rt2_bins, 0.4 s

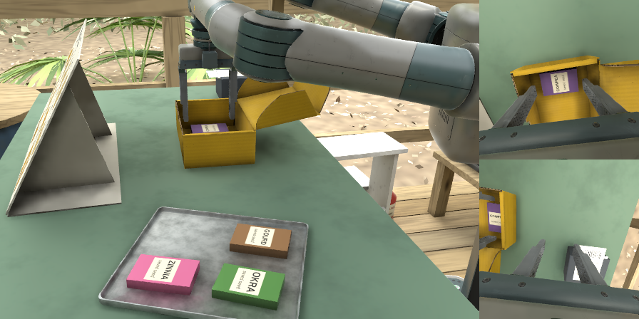R 695 -205 141, 0 0 -100, 31 -95 0, 60. L 656 -9 54, 0 0 -100, -95 -31 0, 100. Base. Camera 440 1044 434, 12 -90 -42, -99 -14 1

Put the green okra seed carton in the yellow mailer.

0 128 128 128 128 128 128 135 116 166 166 135 127 120 56 128 128 128
